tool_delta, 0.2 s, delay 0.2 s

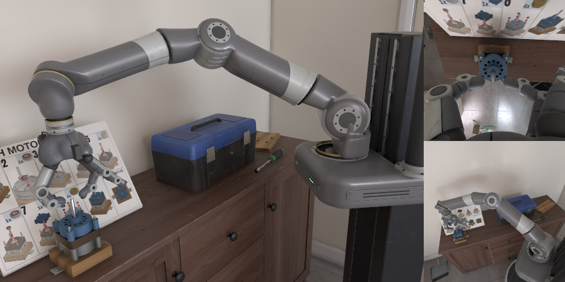R -346 396 784, 0 100 1, 65 0 76, 36, tips 0 -31 158, 30 124 158, 0 28 160, -30 122 160. Base. Camera 555, -1 31 95, 100 3 0

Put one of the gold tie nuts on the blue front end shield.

R500499474500500500501t500500500i500501499m500499499r500504496 B500500500
